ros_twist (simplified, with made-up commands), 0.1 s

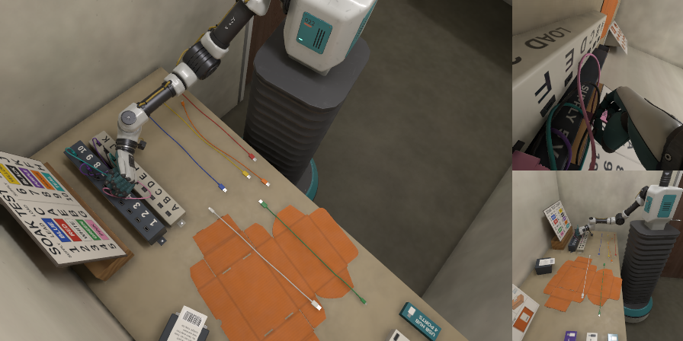R 666 -319 918, 93 -19 -31, 22 97 6, 0, tips 16 38 106, 20 52 108, 6 45 63, -10 43 56, -22 42 51. Base. Camera 824 180 2041, -39 -13 -91, -52 85 11

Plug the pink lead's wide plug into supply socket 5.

twist: {linear: {x: 0.003, y: -0.001, z: 0.007}, angular: {x: 0.00, y: 0.00, z: 0.00}}
gripper: {position: 0.000}
thumb: {thumb_x: -0.008, thumb_y: -0.038, thumb_z: 0.016}
index: {index_x: -0.006, index_y: 0.046, index_z: 0.017}
middle: {middle_x: 0.000, middle_y: -0.010, middle_z: 0.031}
ring: {ring_x: 0.001, ring_y: -0.007, ring_z: 0.017}
little: {little_x: 0.007, little_y: -0.010, little_z: 0.021}
cmd_vel: {linear: {x: 0.000, y: 0.000}, angular: {z: 0.00}}
